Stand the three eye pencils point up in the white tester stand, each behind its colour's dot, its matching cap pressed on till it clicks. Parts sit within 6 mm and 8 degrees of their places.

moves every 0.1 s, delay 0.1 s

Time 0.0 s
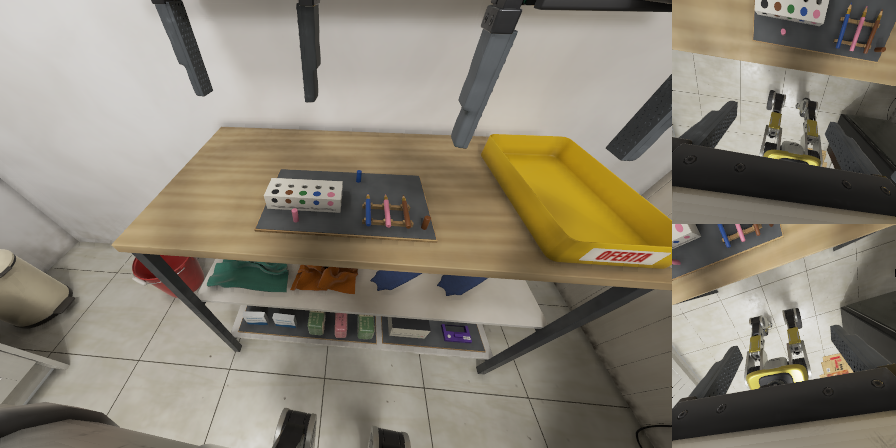C547 R540525294500600500599500485110e602503275 L478524318501600501599499485110e414485290

hold
B501500505
B504500518
B507500535
B511501551
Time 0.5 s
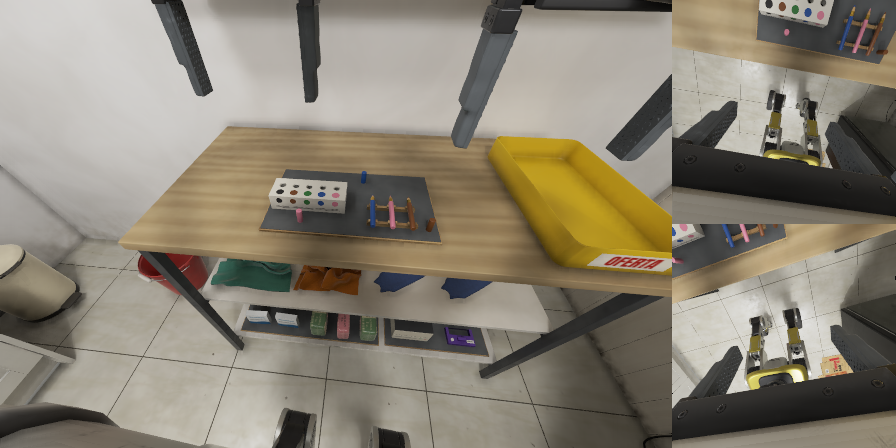C547 R540525294500600500599500485110e601503275 L478524318501600501599499485110e413485290

R499500501 L498500500 B513501561
B514501566
R499500500 B513500565
L500500500 B512500558
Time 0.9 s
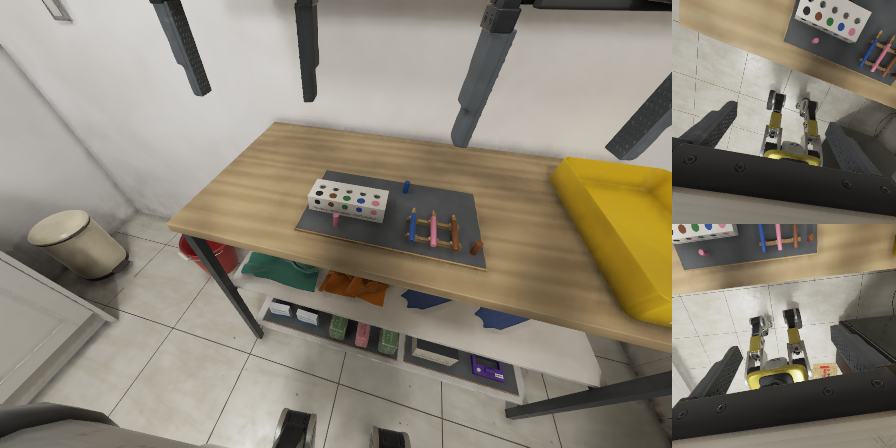C547 R540525294500600500599500485110e601503275 L478524318501600501599499485110e413485289

B510501547
B507501532
L501500500 B503500514
R502500499
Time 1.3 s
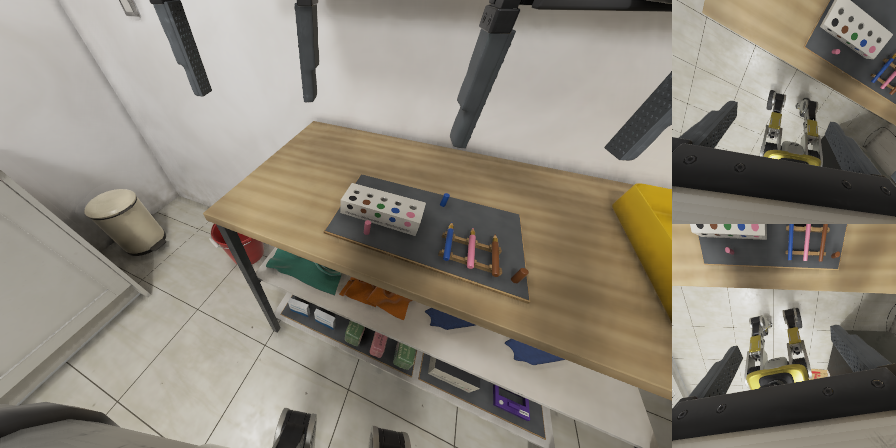C547 R540525294500600500599500485110e602503275 L478524318501600500599499485110e414485289

hold
hold
hold
L500500500
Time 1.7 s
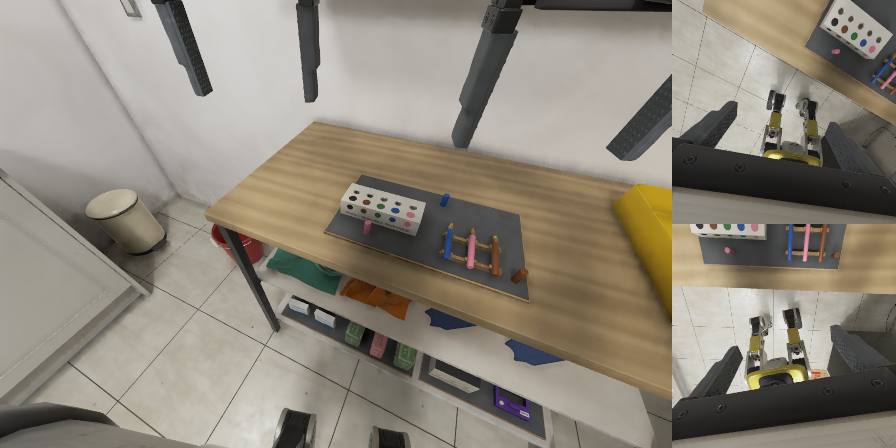C547 R540525294500600500599500485110e602503275 L478524318501600500599499485110e414485290

hold
hold
hold
R509511506498501501460e509503493 L487500498
R518524512496503501460e517504485 L474500496
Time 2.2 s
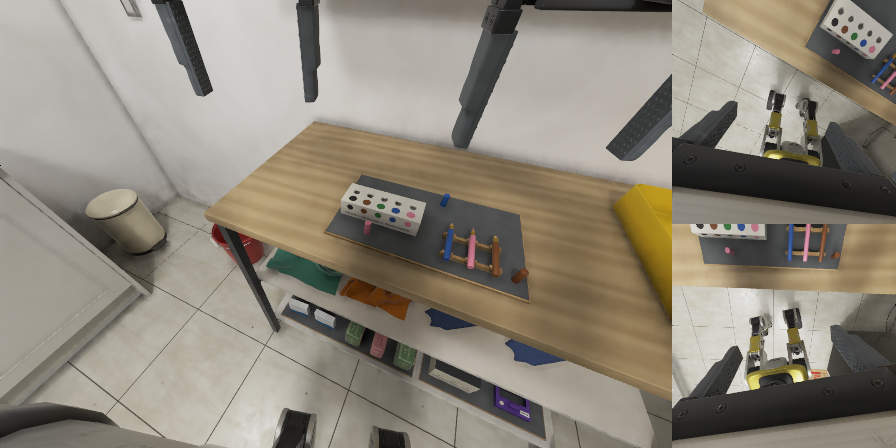C547 R541526294500600500599500485110e603504274 L478524318501600501599499485110e412486289

R524533516494504501460e520504481 L465500496
R527536518494505502460e519504481 L462500495
R530538520494505502466e517509485 L466500495
R531538520494505502500e513516492 L474500496
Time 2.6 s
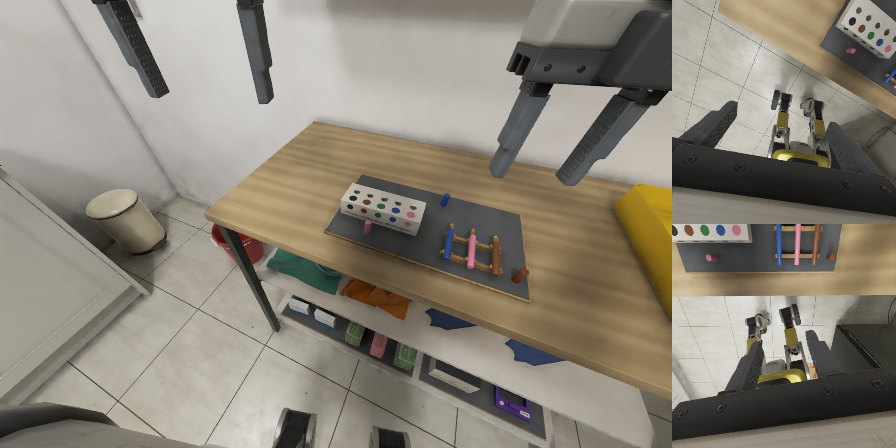C547 R551540302497600491598501479034e611507267 L463524316501600501599499485110e400491283

R530539520493505502500e510521497 L486500499
R529539520493505502500e507521500
R529540519494505502500
R528540519494505502500
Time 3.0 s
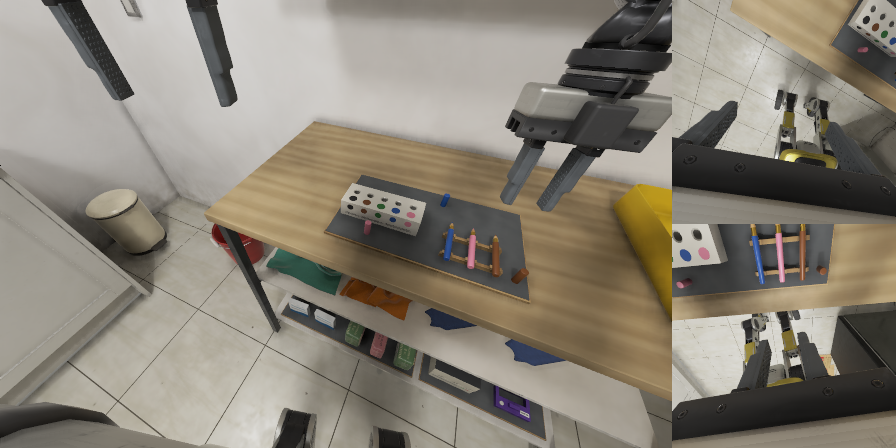C547 R564557310493598481596501472034e614516266 L458524315501600501599499485110e398492282

R527541518494505502500
R525543517493505501500 L500500500
R522544515493505501500
R518544513494504501500
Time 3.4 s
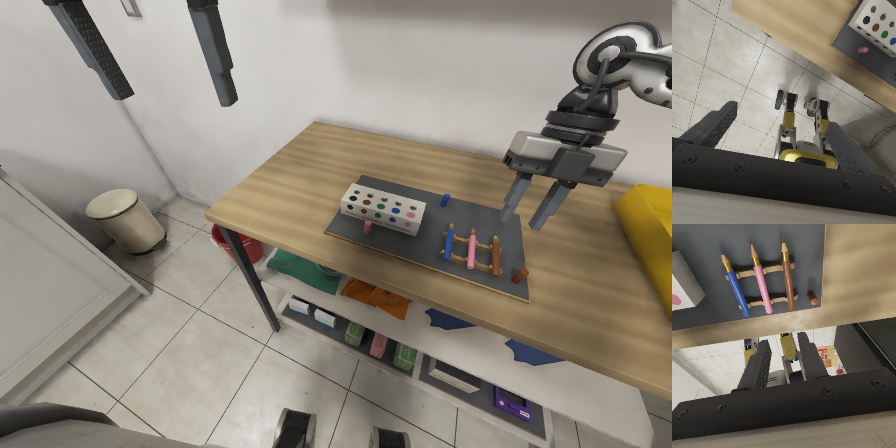C547 R575575318488595471593501464034e614525270 L458524315501600501599499485110e398492282

R512538508496503501500
R507529504497503501500e496510505
R503516501
hold
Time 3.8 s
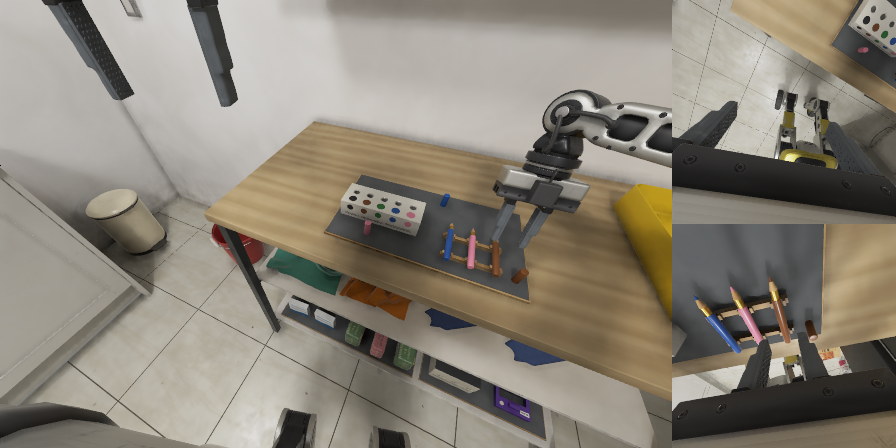C547 R580590321485593465591500460034e612530272 L458524315501600501599499485110e398492282

hold
hold
hold
hold
R499512500
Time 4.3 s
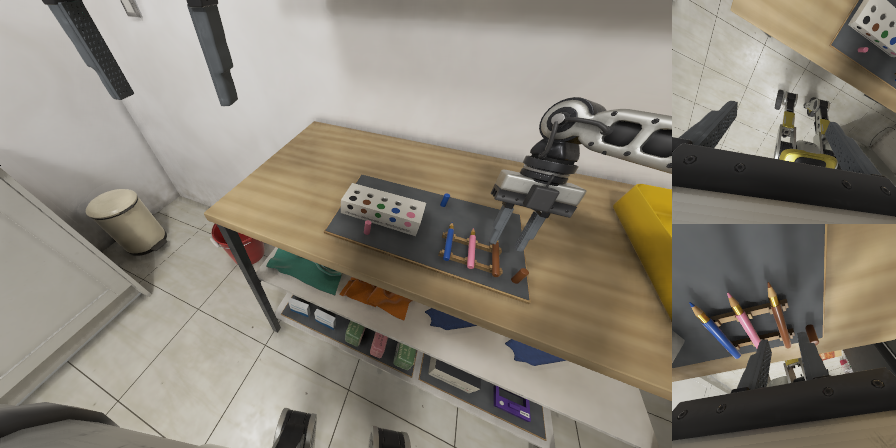C547 R580591321485593466591500460034e612530272 L458524315501600501599499485110e398492282

R499524500
R500526500 L500500500
R500519500
R500511500
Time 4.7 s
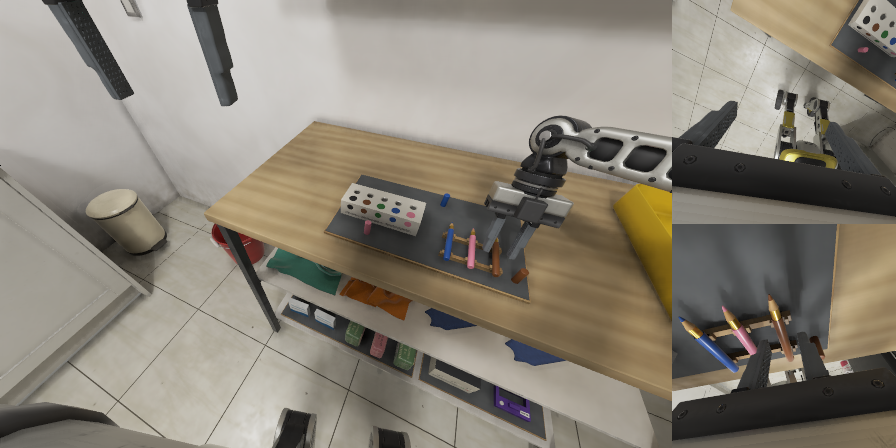C547 R580599321485593466591500460034e611534273 L458524315501600501599499485110e398492282

R500504500
hold
R500499500500500500466
hold
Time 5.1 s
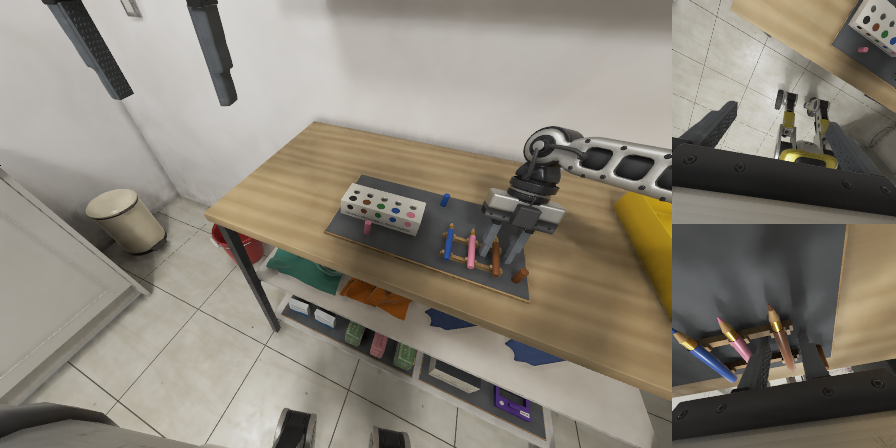C547 R580601321485593466591500460034e611534273 L458524315501600501599499485110e398492282

R500500500
hold
R499498501
R497487502502500499500
R494475505505500498500
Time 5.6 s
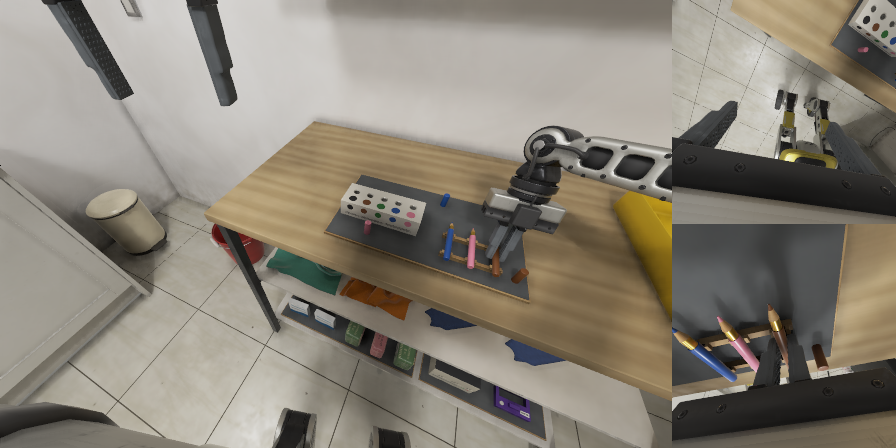C547 R580600321485593466591500460011e611533273 L458524315501600501599499485110e398492282

R490471508510500496500
R486474512515500494500
R482478514517500492500
R478481516517500492500
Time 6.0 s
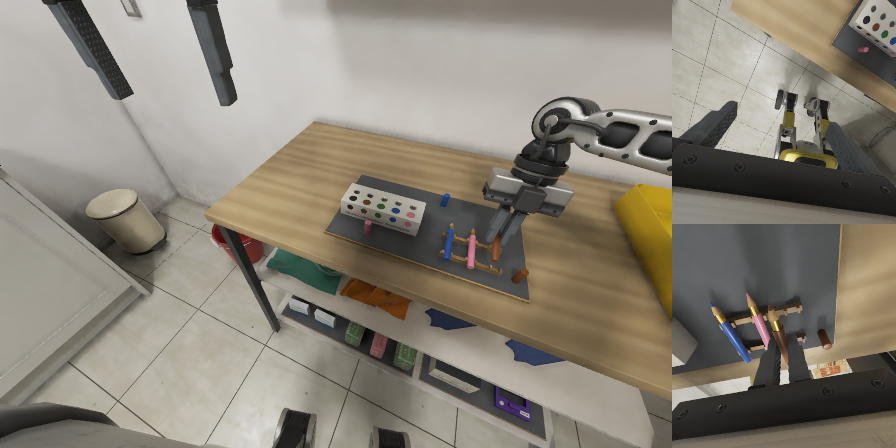C547 R575589325492598483592500460011e613527271 L458524315501600501599499485110e398492282

R476484517517500493500e493485507
R475486518517500493500
R475488518517500493500
R474489518517500493500
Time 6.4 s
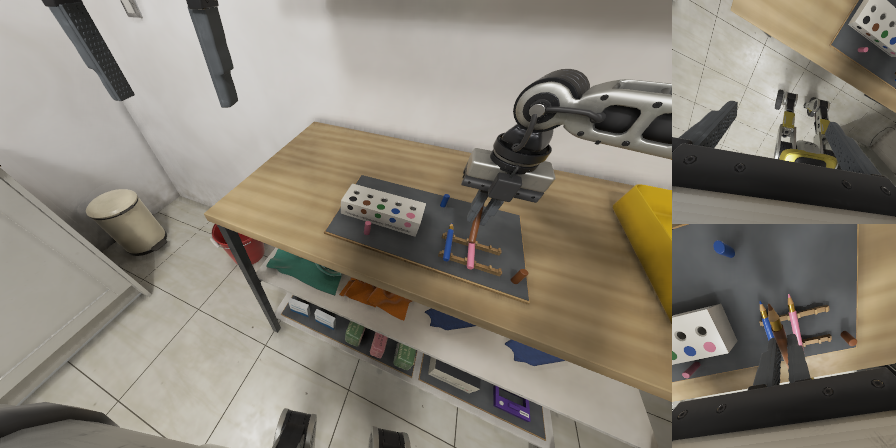C547 R564582333504600508591500460011e609522275 L458524315501600501599499485110e397492282

R474490519517500492500
R473491519517500492500
R473491519517500493500
R473492518517500493500
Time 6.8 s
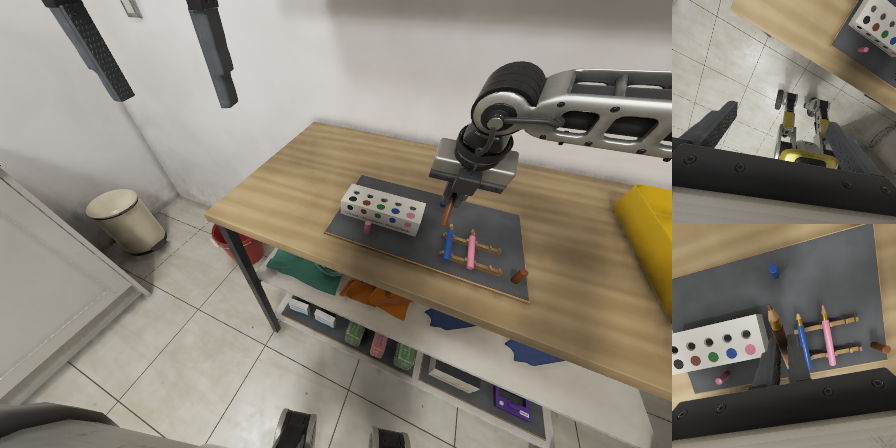C547 R553578341515593533591500460011e602519281 L458524315501600501599499485110e398492282

R473492518517500492500
R473492519518500492500
R473493519518500492500
R472494518517500492500
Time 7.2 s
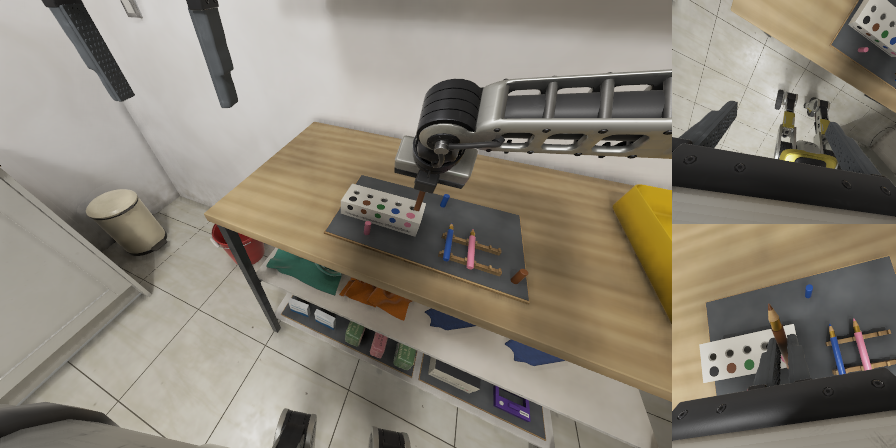C547 R541575349525579556591500459011e590517288 L458524315501600501599499485110e398492282

R472495517517500492500
R472496517517499493500
R472499517517499493500
R474503517517500492500
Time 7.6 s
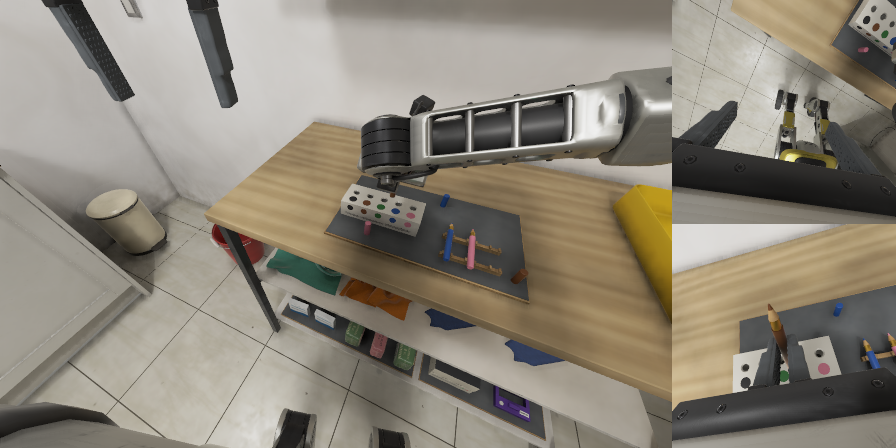C547 R529573356532559574592500460011e574519295 L458524315501600501599499485110e398492282

R479509513516500493500
R485513509514500494500
R493510504508500496500
R498503501
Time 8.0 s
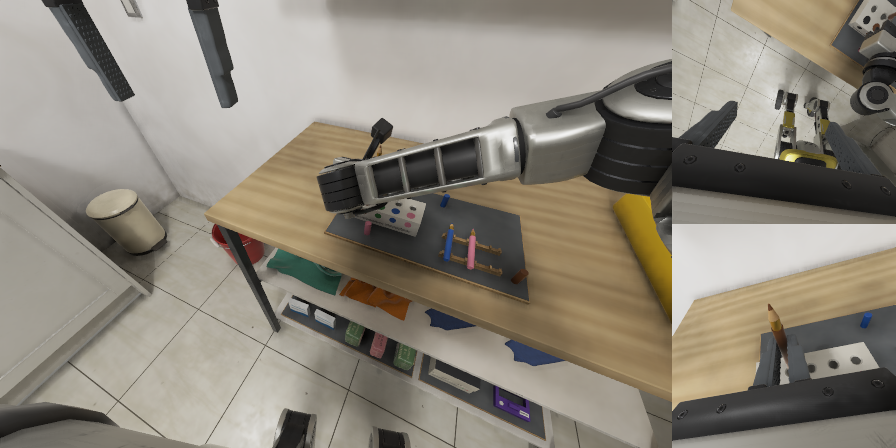C547 R521577361537539584591500459011e562525298 L458524315501600501599499485110e398492282

hold
R500500500
R500501500
R500504500
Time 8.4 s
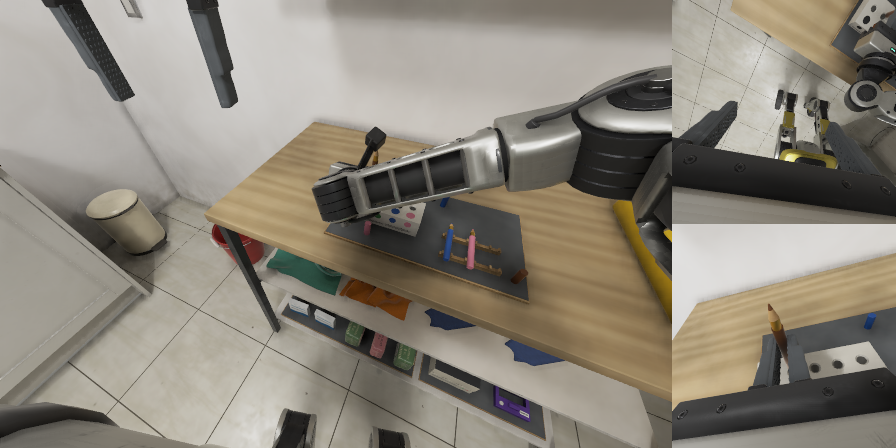C547 R520577361538538585591500459011e562525298 L458524315501600501599499485110e397492282

R500507499
R500510500
R500512500
R499516500
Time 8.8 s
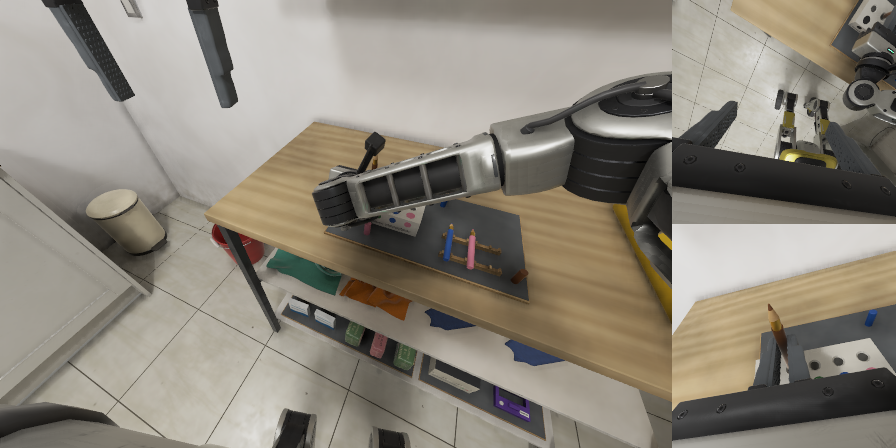C547 R521580361538538585591500459011e562527298 L458524315501600501599499485110e397492282

R499518500
R500516500
R501511500
hold
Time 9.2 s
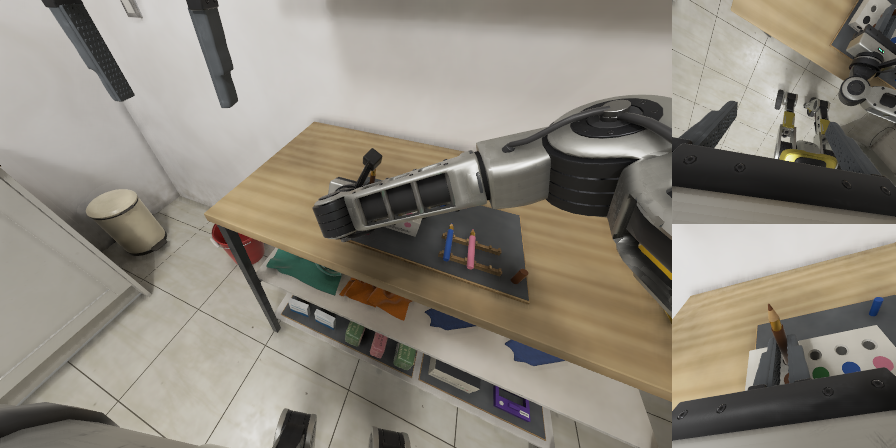C547 R520587361538538585591500459011e560531298 L458524315501600501599499485110e397492282

hold
hold
R500500500500500500515
R500500500500500500513
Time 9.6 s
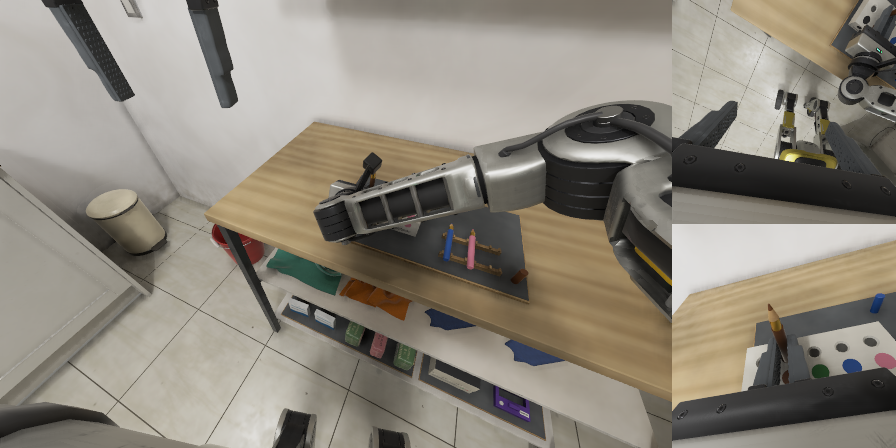C547 R520588361538538585591500460016e560531298 L458524315501600501599499485110e397492282

hold
hold
R499496495499500501500
R496489488496500502500
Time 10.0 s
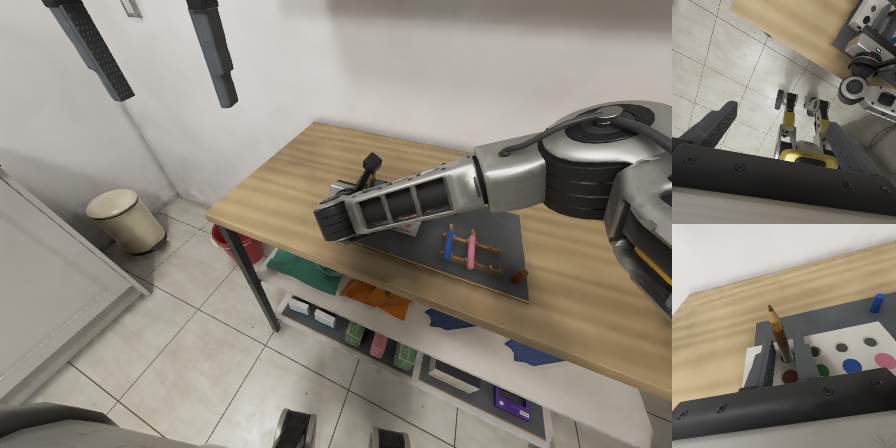C547 R520587360537539584591500460024e561530298 L458524315501600501599499485110e397492282

R497485483491500504500
R500487481487500506500
R504490481484500507500
R508492481483500507500
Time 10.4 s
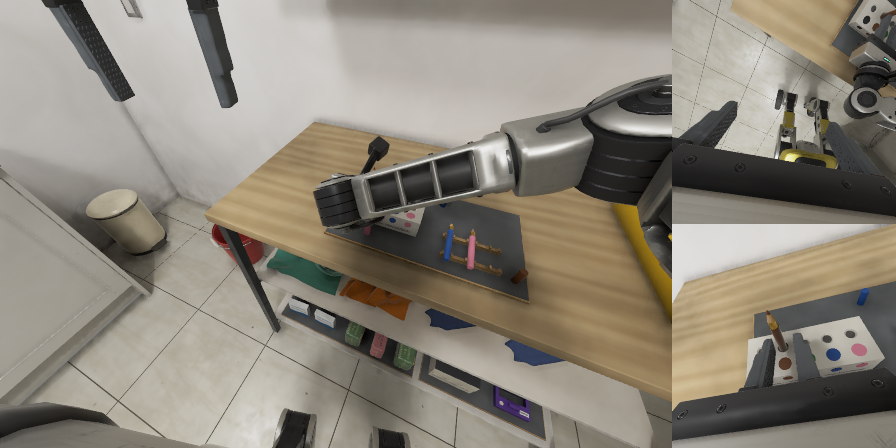C547 R520582353533556576592500460024e567524297 L458524315501600501599499485110e397492282

R512494482483500507511
R515497484483500507500
R518500486483500508500
R519502487483500508500
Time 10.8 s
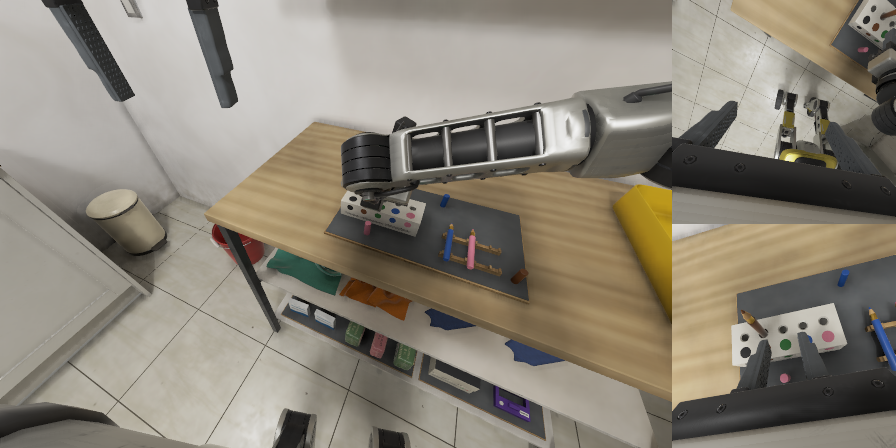C547 R526580345526576559592500460035e580521293 L458524315501600501599499485110e397492282

R520503489483500508500
R520504490483501507500
R521506490483501507500
R520506491484500507500
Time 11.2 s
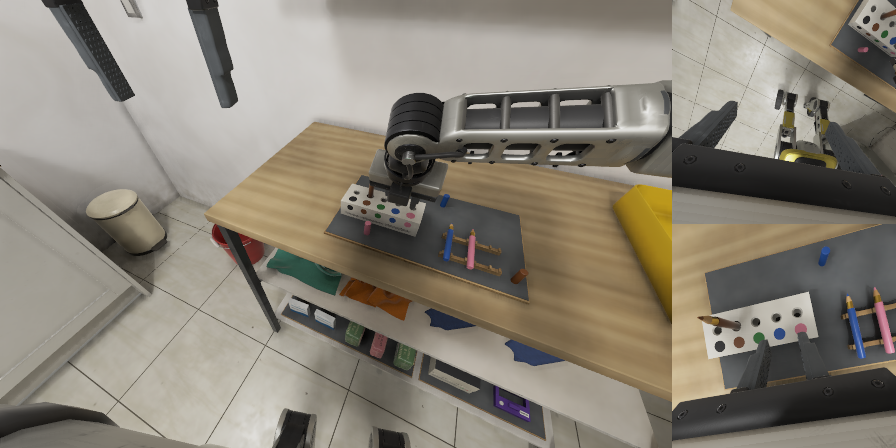C547 R535582341517591538591500460035e590522289 L458524315501600501599499485110e397492282

R520506491484500508500
R521506491483500508500
R521506492483500507500
R520506492483500507500
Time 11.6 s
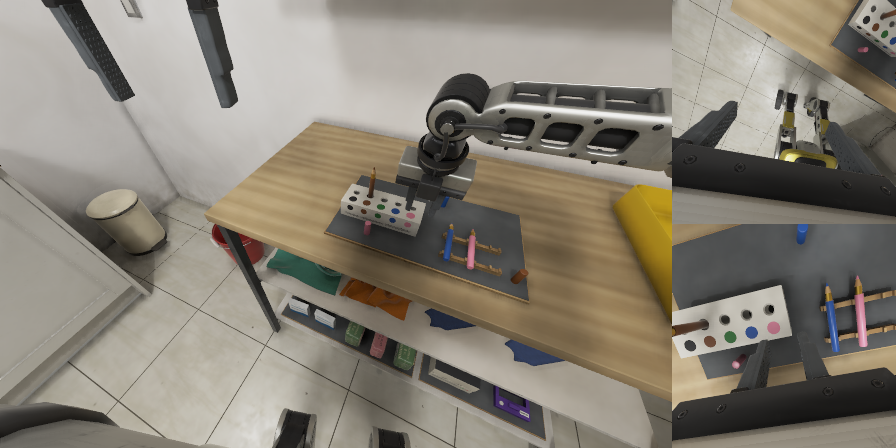C547 R544584337506599514592500460035e597525285 L458524315501600501599499485110e397492282

R520507491483500507500
R520506491483500507500
R520506491484500508500
R519506491484500508500
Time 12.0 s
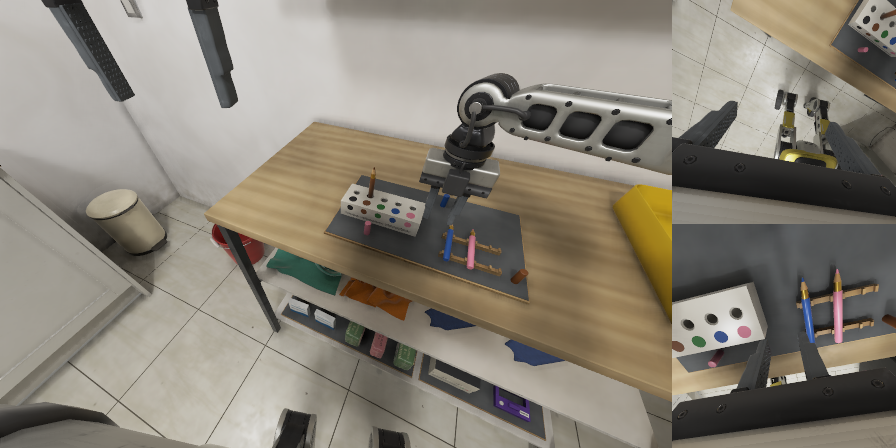C547 R553587333495599489592500460035e600529283 L458524315501600501599499485110e397492282

R518508492483500507500
R515511493484500507500
R510510494488500505500
R505505497494500502500
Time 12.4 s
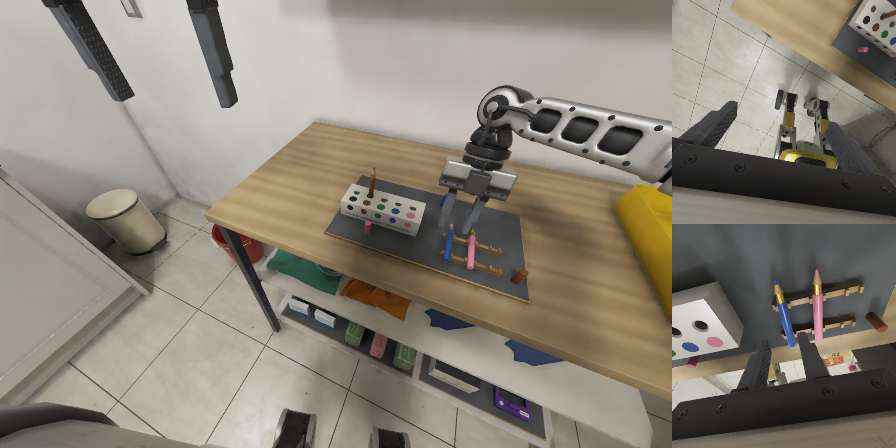C547 R559591330485593467592501460035e599533284 L458524315501600501599499485110e397492282

hold
hold
hold
R500512500
R500524500
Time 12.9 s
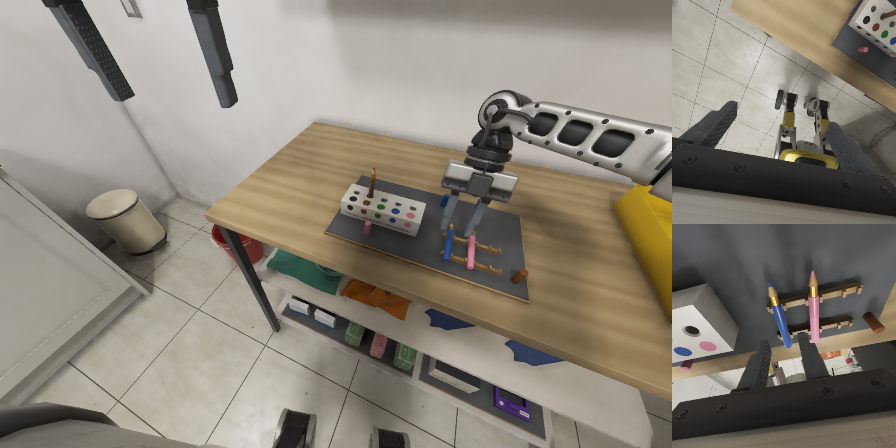C547 R559591330485593466592500460035e599535284 L458524315501600501599499485110e397492282

R501526500
R500520500
R500511500
hold
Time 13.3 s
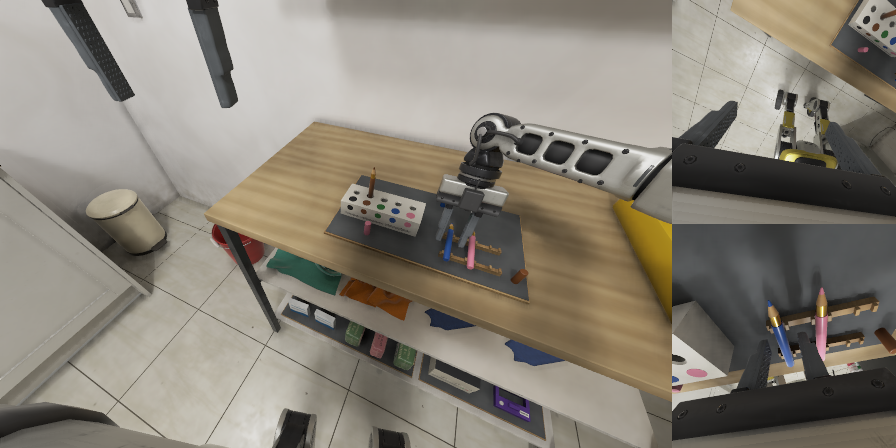C547 R559601330485593465592500460035e598539284 L458524315501600501599499485110e397492282

hold
R500500500500500499466
hold
R500500500500500500500
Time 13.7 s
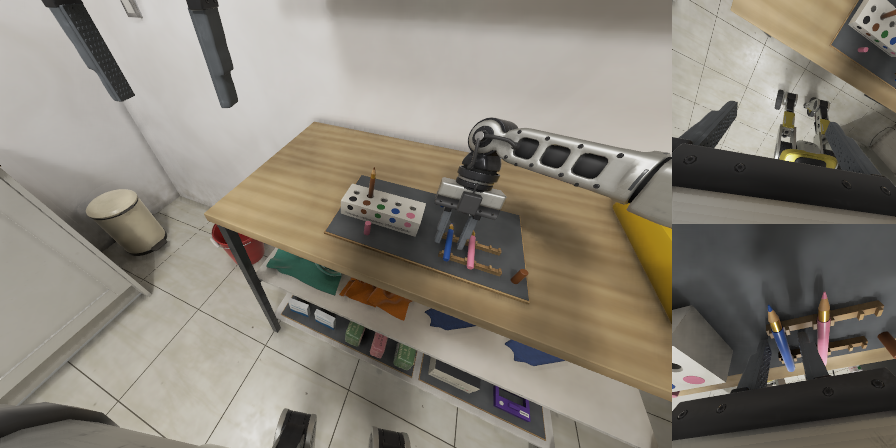C547 R560602330486593466592499460011e598539285 L458524315501600501599499485110e397492282

hold
R500498500
R499488501502500499500
R498478502505500498500
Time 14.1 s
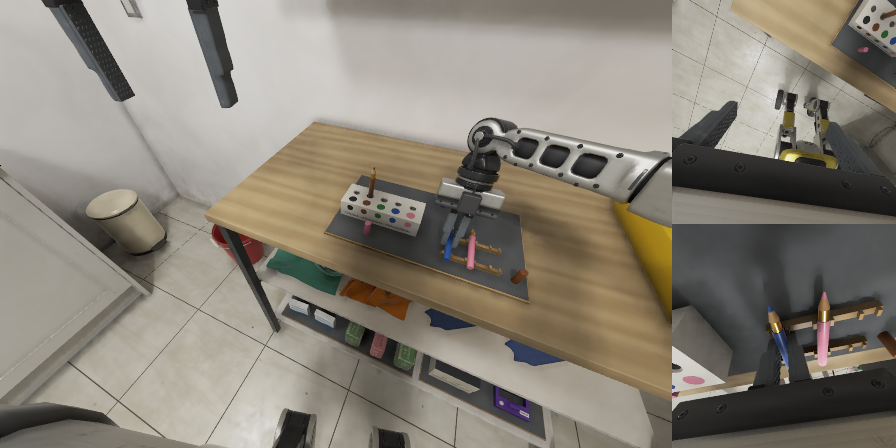C547 R560601330485593466592500460011e598538284 L458524315501600501599499485110e397492282

R497477503510500496500
R496481504514500494500
R495484505516500493500
R494485506517500492500e508483493
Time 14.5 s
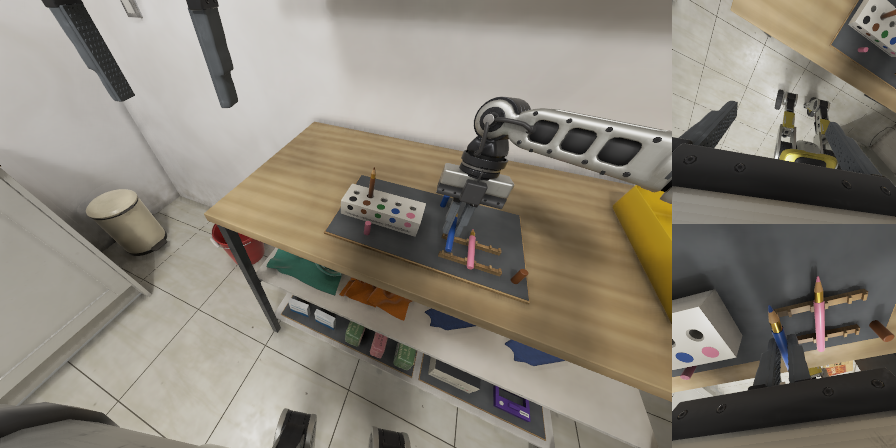C547 R558592332492598482592500460011e603531281 L458524315501600501599499485110e397492282

R492486507517500492500
R491487507517500493500
R489488507517500493500
R488489507517500493500
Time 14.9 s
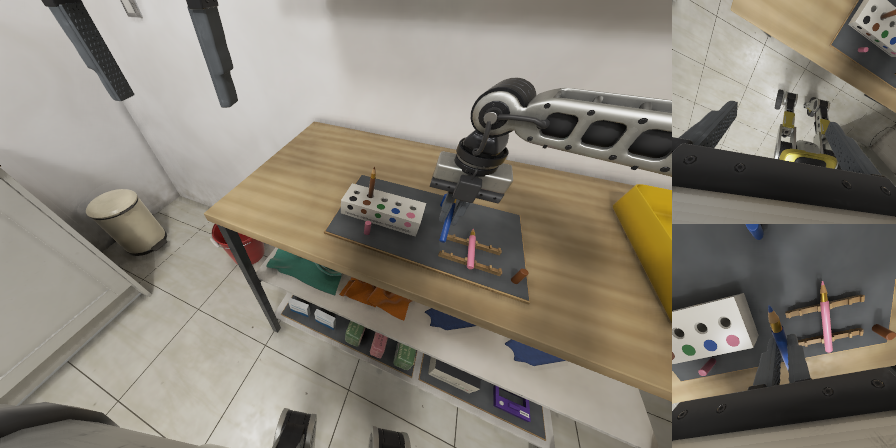C547 R555586334503600508592500460011e604526280 L458524315501600500599499485110e398492282

R486491508516500492500
R486492508516500492500
R485493508517500492500
R485494508517500492500
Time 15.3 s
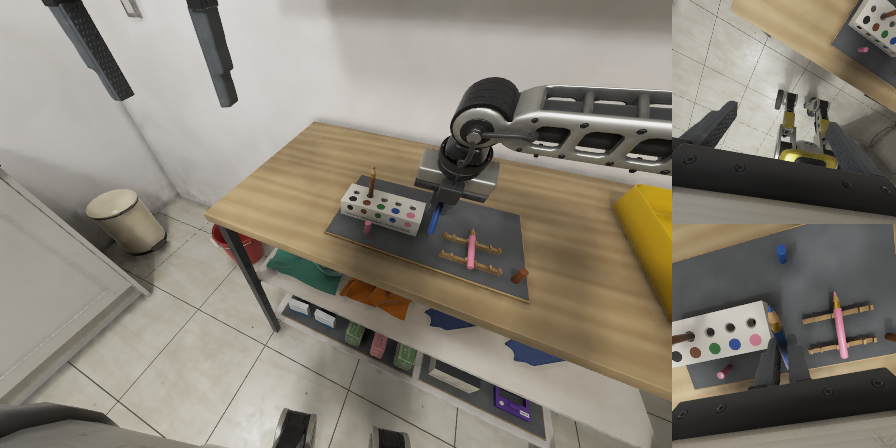C547 R549582338515593532591500460011e601522282 L458524315501600501599499485110e398492282

R485495508517500492500
R484494508517500493500
R485494509517500493500
R486494510517500492500
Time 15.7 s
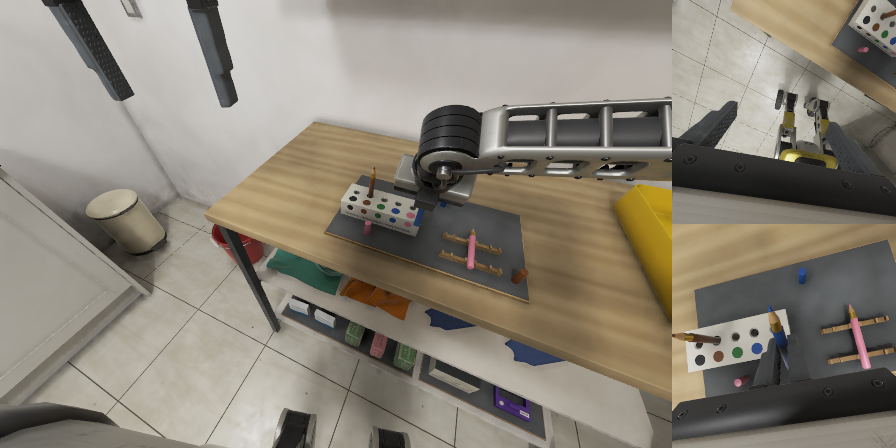C547 R542579341524580555591500459011e594521287 L458524315501600501599499485110e398492282

R486495512517500492500
R487496514516500493500
R491497516516500493500
R495497518517500492500
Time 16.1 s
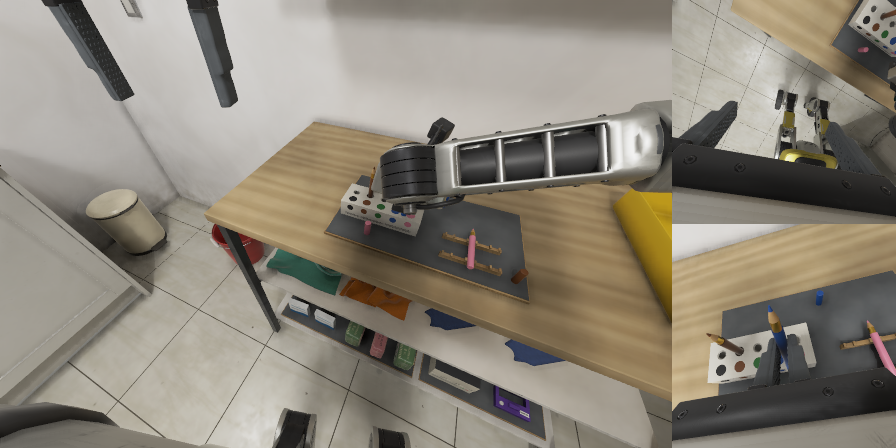C547 R536577347533561572591500459011e584522292 L458524315501600501599499485110e398492282

R499498519517499492500
R502499517516499493500
R503500510510500496500
R501500503
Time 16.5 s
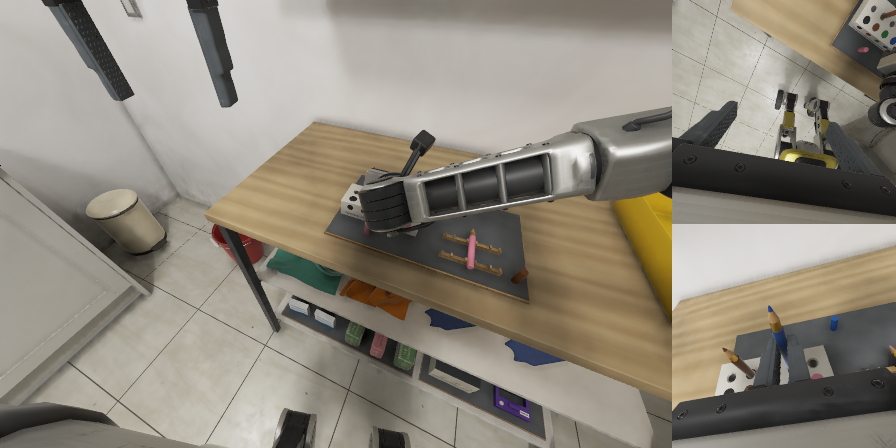C547 R536576354537538585592500460011e579525294 L458524315501600501599499485110e398492282

hold
hold
R500504501
R501509501
R500512501
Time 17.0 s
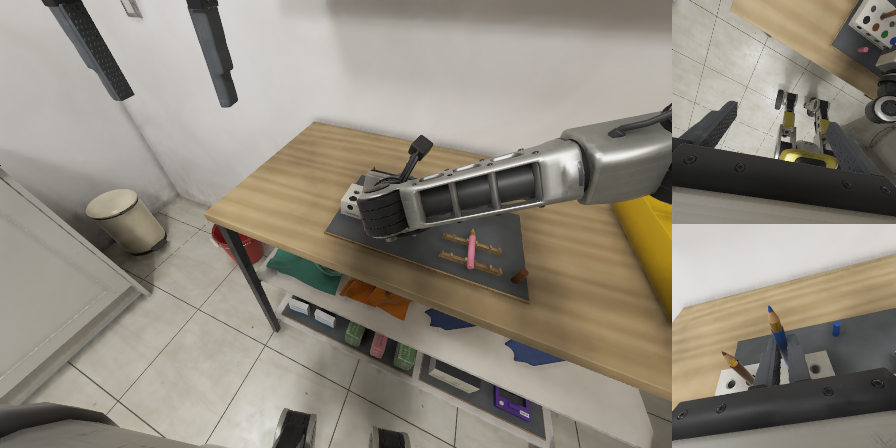C547 R536578355538537585591500459011e579526294 L458524315501600501599499485110e398492282

R500512500
R500516500
R500518500
R500515500
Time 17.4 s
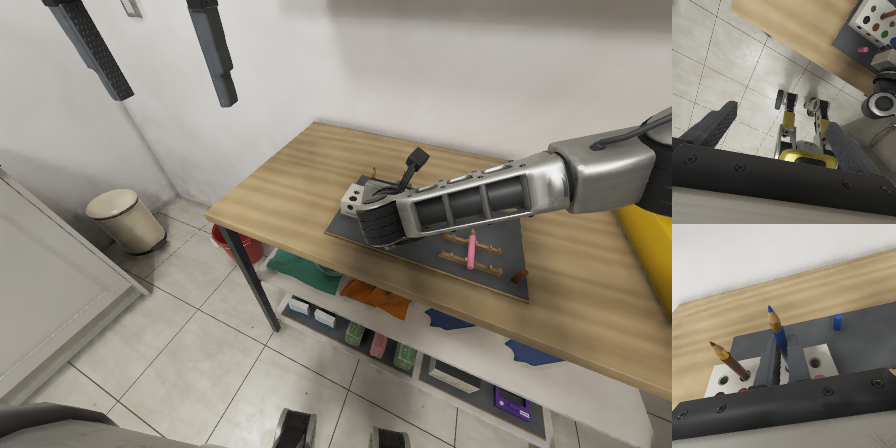C547 R536584355538537585591500459011e577530295 L458524315501600501599499485110e398492282

R500510500
R500505500
R500502500
hold
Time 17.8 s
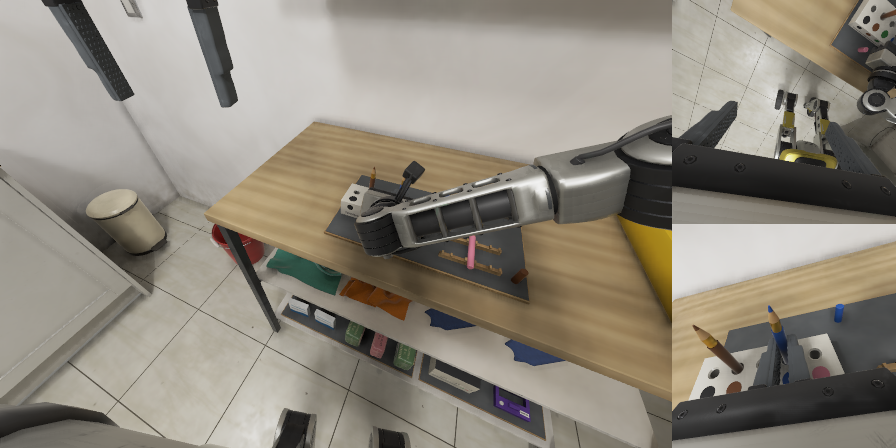C547 R536587355538537585591500459011e577531295 L458524315501600501599499485110e398492282

hold
R500500500500500500514
R500500500500500500513
hold
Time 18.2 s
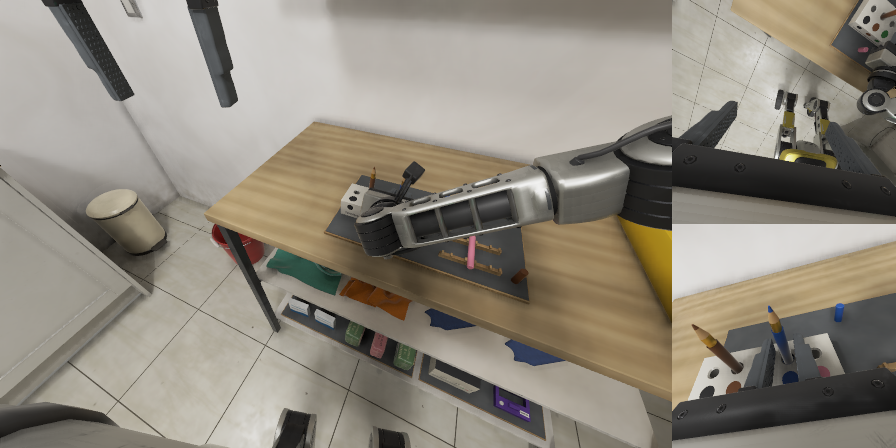C547 R536588355538537585591500459024e577531295 L458524315501600501599499485110e398492282

hold
R500498499
R498492492497500501500
R496487485493500503500
R497487482489500505500
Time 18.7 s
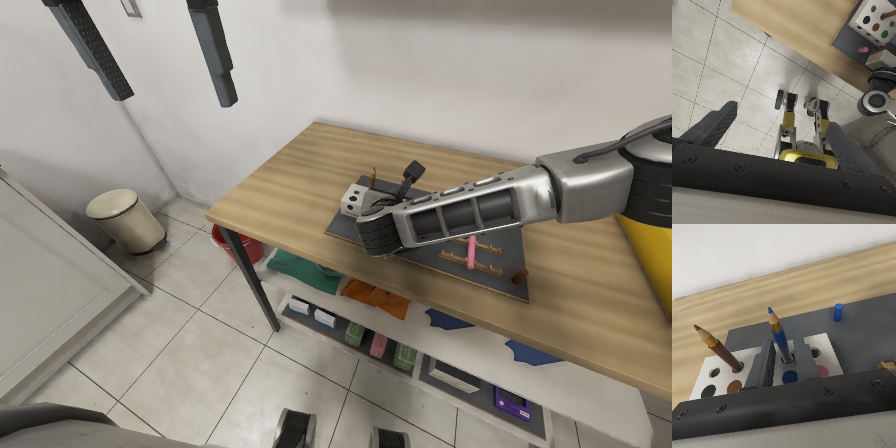C547 R536585353537541584591500460024e579529294 L458524315501600501599499485110e398492282

R500489483485500506500
R504491483483500507500
R507493483483500508511
R510495483484501508500
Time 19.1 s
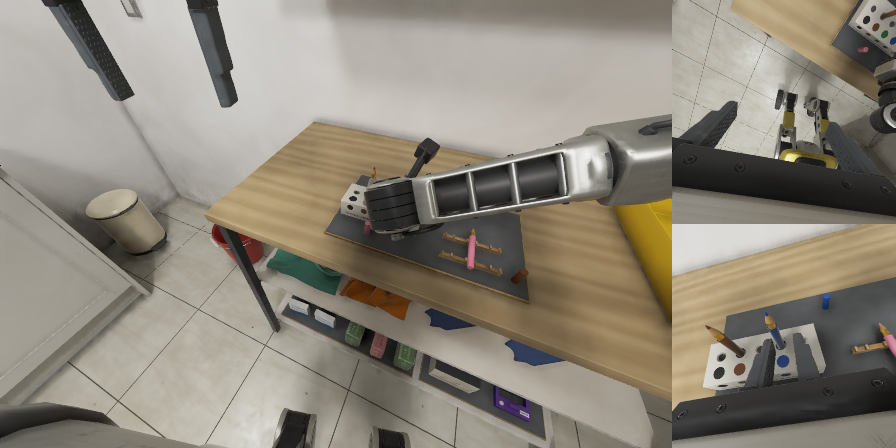C547 R536581345532561572592500460024e587523291 L458524315501600501599499485110e398492282

R513498485483501507500
R516500487483500507500
R518502488483500508500
R518504489483500508500
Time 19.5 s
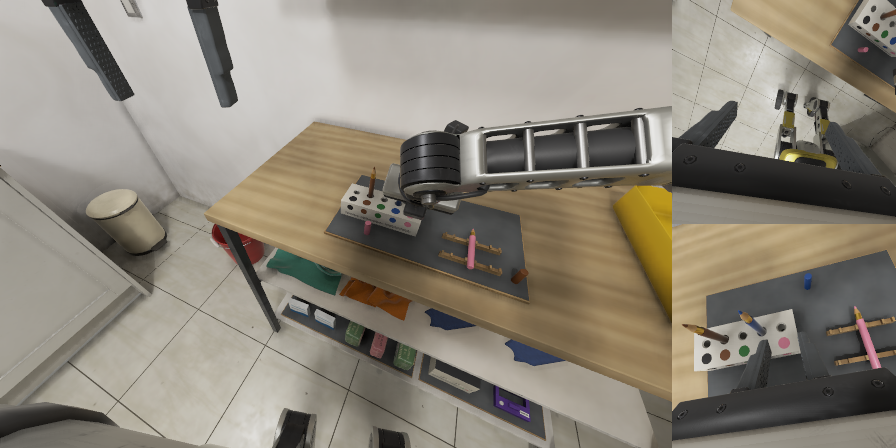C547 R542580339524580554591500460035e597521285 L458524315501600501599499485110e398492282

R518505491483500507500
R518506491483500507500
R518506492484500508500
R519506492484500508500
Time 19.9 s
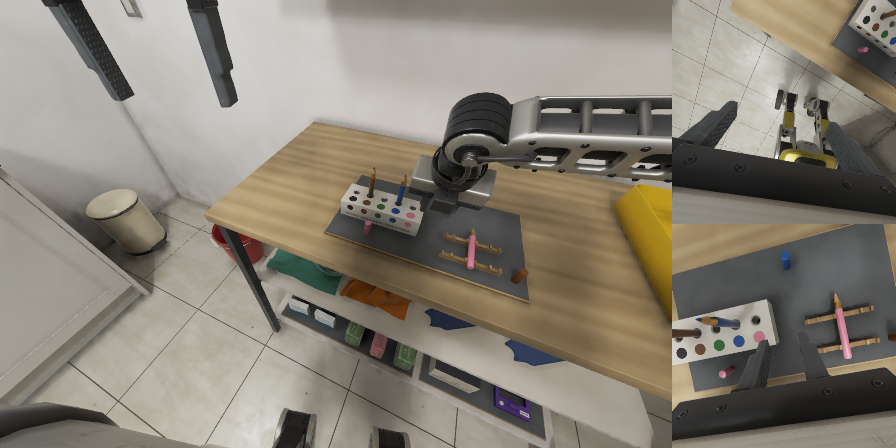C547 R550582334515594532592500460035e604523279 L458524315501600501599499485110e398492282

R518506492483500507500
R518506492483501507500
R518506492483501507500
R518506492483500507500
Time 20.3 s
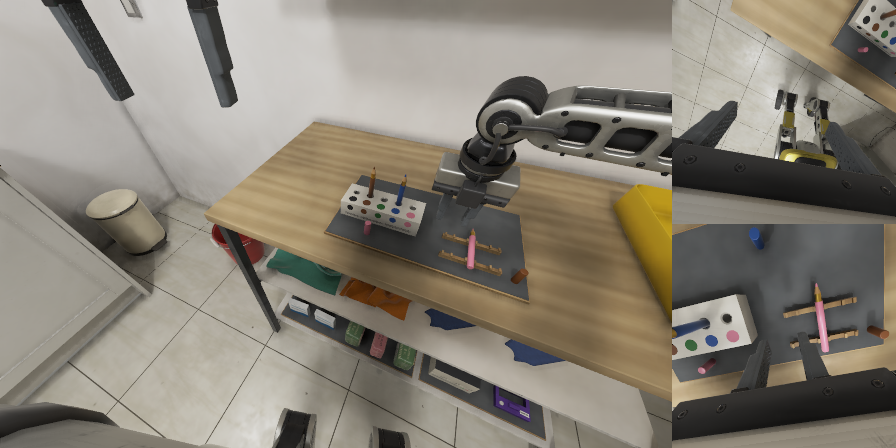C547 R558585331504600508591500459035e608525276 L458524315501600501599499485110e398492282

R518506492484500508500
R518507492484500508500
R517507492483500507500
R514509493483500507500
